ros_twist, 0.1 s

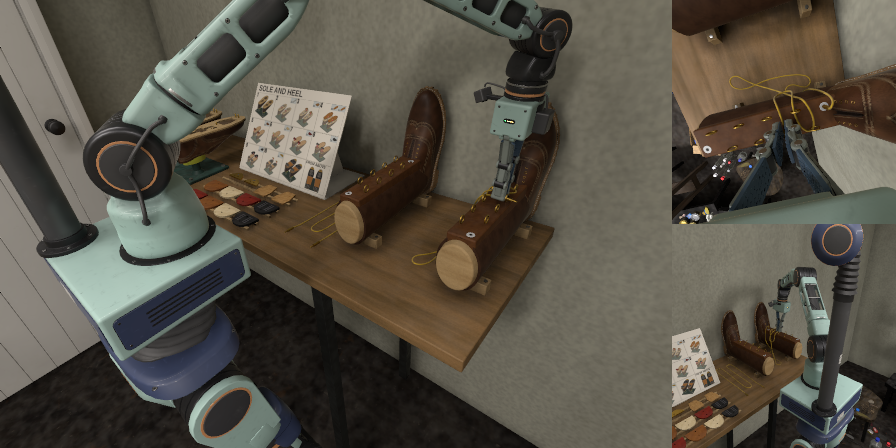R 546 -342 164, 1 6 -100, 100 1 1, 6. Base. Camera -147 -558 534, 60 59 -54, 66 -75 -8

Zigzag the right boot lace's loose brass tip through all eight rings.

twist: {linear: {x: 0.000, y: 0.000, z: 0.000}, angular: {x: -0.05, y: -0.02, z: 0.01}}
gripper: {position: 0.016}
cmd_vel: {linear: {x: 0.000, y: 0.000}, angular: {z: 0.00}}
